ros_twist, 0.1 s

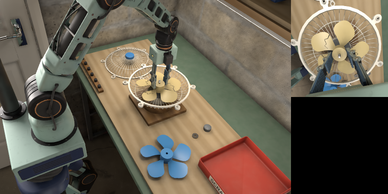R 497 99 156, 0 0 -100, 100 0 0, 47. Base. Camera 6 -619 913, 36 61 -70, 88 -47 5

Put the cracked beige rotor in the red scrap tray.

twist: {linear: {x: 0.001, y: -0.001, z: 0.045}, angular: {x: 0.00, y: 0.00, z: 0.00}}
gripper: {position: 0.038}
cmd_vel: {linear: {x: 0.000, y: 0.000}, angular: {z: 0.00}}
